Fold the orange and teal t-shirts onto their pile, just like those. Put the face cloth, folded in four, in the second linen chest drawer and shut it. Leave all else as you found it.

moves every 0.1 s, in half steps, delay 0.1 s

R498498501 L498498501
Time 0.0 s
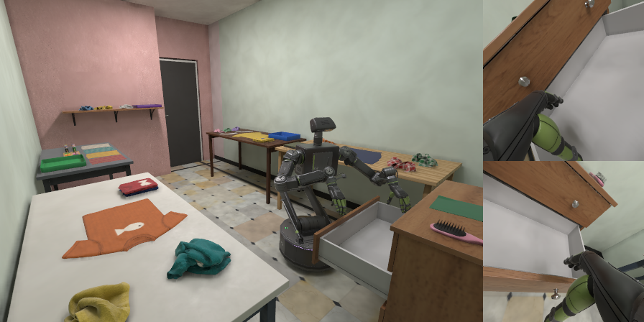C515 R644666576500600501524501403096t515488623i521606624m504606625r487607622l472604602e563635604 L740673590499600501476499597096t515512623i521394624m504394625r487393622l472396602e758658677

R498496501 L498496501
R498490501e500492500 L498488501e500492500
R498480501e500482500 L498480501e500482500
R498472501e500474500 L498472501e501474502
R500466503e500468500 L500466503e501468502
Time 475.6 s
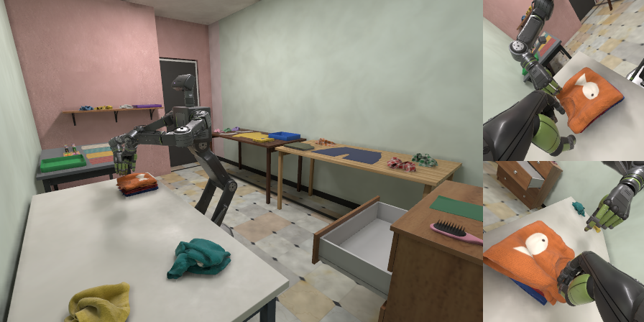C515 R307619616498600491564495424000t516545621i521555624m504556623r488558622l472560609e300566711 L337600583493600494560499420028t515483624i515423625m507457575r490460566l479461560e427549551

R501534502t500495502i500502500m500502501
R500540503t500493503i500502501m500501501
R501538504t500497501i500502501m500501500r500496500l500497500
R499530508t500503499i500499500m500499500l500496500
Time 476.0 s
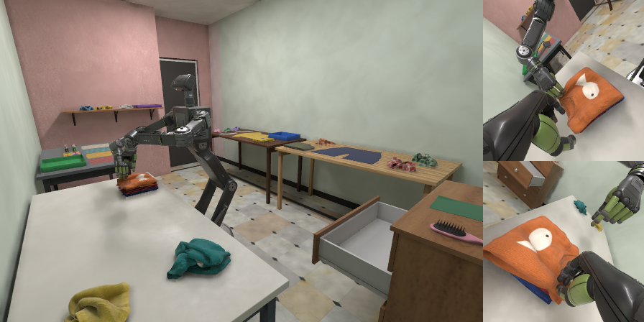C515 R307626616498600491564495423005t515538624i521558625m504558625r488558622l472560609e301568710 L337600583493600494560499420028t515483624i515423625m507457575r490460566l479461560e427549551

R499524508t501510497i500495498m500497499r500496500l500496500
R496518508
R498510507t501505498i500497499
R499506506t500501500i500499500
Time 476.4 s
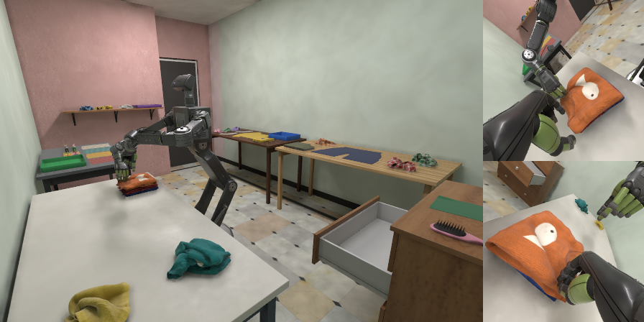C515 R306631617498600491564494424000t515544622i521556624m504555624r488553622l472555609e302570711 L338600583493600494560499420028t515483624i515423625m507457575r490460566l479461560e426549551

Rt500499500i500499500m499500500
Rt500498501
Rt500498501i500500501r500499500
Rt500497501i500501500m500501500
Rt500497501i500501500m500501501l500499500
R501502504t500496501
R504482509503500500500
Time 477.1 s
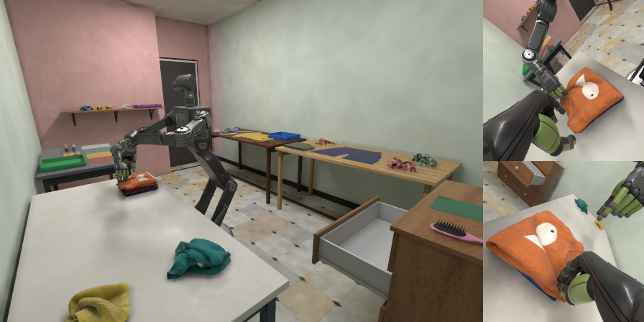C515 R306631617498600491564494423000t515543622i521556624m504556624r488553622l472555609e302570711 L338600583493600494560499420028t515483624i515423625m507457575r490460566l479461560e426549551

R512462516
R529448523501498502500t500498501
R548448529
R560466535t500497501i500501501m500501500r500505500l500506500
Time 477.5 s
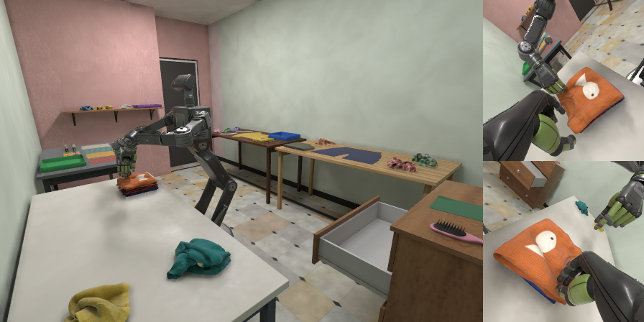C515 R309624620498600492565496424002t515539623i521557625m504556625r488552622l472554609e301567714 L337600583493600494560499420028t515483624i515423625m507457575r490460566l479461560e426549551

R560490538e499492536
R545518531
R527536520r500502500
R512542513
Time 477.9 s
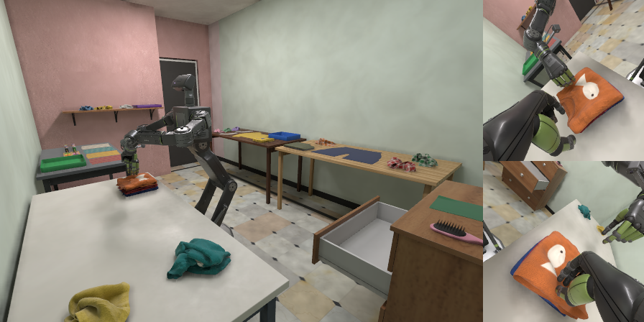C515 R321623628497600492565496424005t515537624i521558626m504557625r488557622l472560609e300566722 L338600583493600494560499420028t515483624i515423625m507457575r490460566l479461560e426549551

R501538509
R496532508
R496524508
R498514507
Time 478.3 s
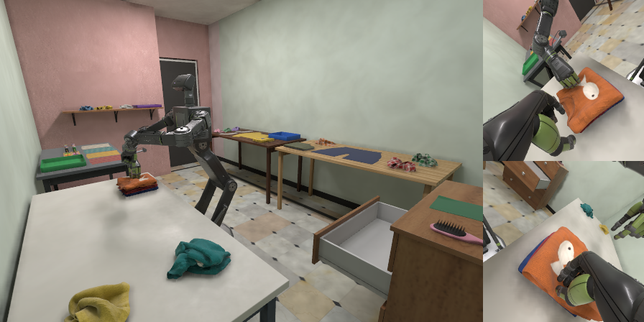C515 R321630629498600492565495424005t515537624i521558626m504557625r488558622l472560609e302569723 L337600583493600494560499420028t515483624i515423625m507457575r490460566l479461560e426549551

Rt500499500
hold
R498512507503500500500t500498501m501501501
Ri501499500
